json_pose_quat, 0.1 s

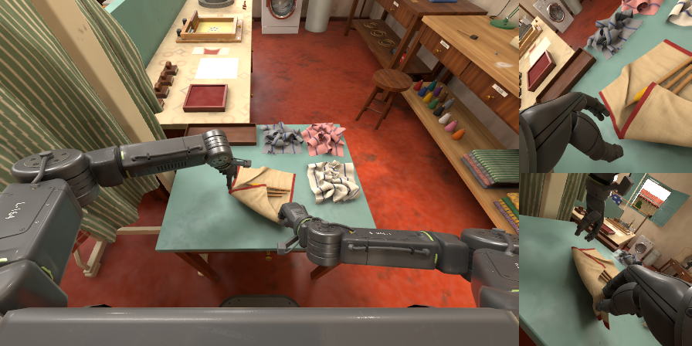R 361 -68 862, 11 20 -98, 97 17 14, 0, tips 13 34 105, 20 41 105, 5 41 106, -9 36 47, -18 35 42. L 500 94 870, -33 3 -95, -94 6 33, 49, tips 13 -9 105, 20 -70 106, 5 -71 105, -8 -34 55, -18 -33 50. Base. Head 0 54. Camera 126 0 1440, 58 0 -82, 0 -100 0
{"right": {"position": [0.361, -0.068, 0.862], "rotation": [0.022, -0.634, -0.766, -0.110], "gripper": 0.000, "thumb": [0.013, 0.034, 0.105], "index": [0.020, 0.041, 0.105], "middle": [0.005, 0.041, 0.106], "ring": [-0.009, 0.036, 0.047], "little": [-0.018, 0.035, 0.042]}, "left": {"position": [0.500, 0.094, 0.870], "rotation": [0.109, 0.673, -0.721, -0.125], "gripper": 0.049, "thumb": [0.013, -0.009, 0.105], "index": [0.020, -0.070, 0.106], "middle": [0.005, -0.071, 0.105], "ring": [-0.008, -0.034, 0.055], "little": [-0.018, -0.033, 0.050]}, "base": [0.000, 0.000, 0.000], "head": [0.000, 0.950]}

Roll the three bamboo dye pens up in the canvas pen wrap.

{"right": {"position": [0.362, -0.068, 0.862], "thumb": [0.014, 0.050, 0.100], "index": [0.018, 0.035, 0.103], "middle": [0.005, 0.034, 0.102], "little": [-0.018, 0.034, 0.043]}, "left": {"position": [0.509, 0.088, 0.849], "rotation": [0.137, 0.661, -0.722, -0.152], "gripper": 0.050, "thumb": [0.013, -0.008, 0.105], "middle": [0.005, -0.071, 0.106]}, "head": [0.002, 0.950]}
